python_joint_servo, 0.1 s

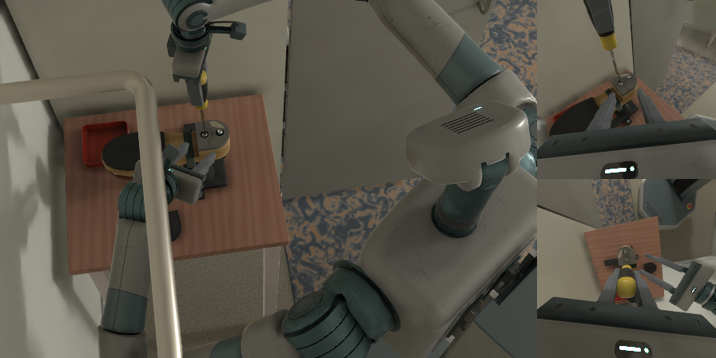R joints 100 9 -86 83 99 -97 -141, 614 40 345, 0 0 -100, -59 81 0, 31. L joints 34 41 -32 124 -109 68 -11, 571 95 218, 33 -73 -60, -91 -42 0, 50. Torso joints 710. Base. Camera -95 530 1586, 34 -33 -88, -68 -73 1
right.servo_j([1.748, 0.159, -1.504, 1.455, 1.730, -1.686, -2.461])
right.gripper.move(0.031)
left.servo_j([0.593, 0.712, -0.566, 2.159, -1.909, 1.182, -0.189])
left.gripper.move(0.050)
torso.move(0.710)
base.move(0.000, 0.000, 0.000)

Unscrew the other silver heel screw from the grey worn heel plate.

right.servo_j([1.774, 0.158, -1.537, 1.453, 1.754, -1.665, -1.846])
right.gripper.move(0.000)
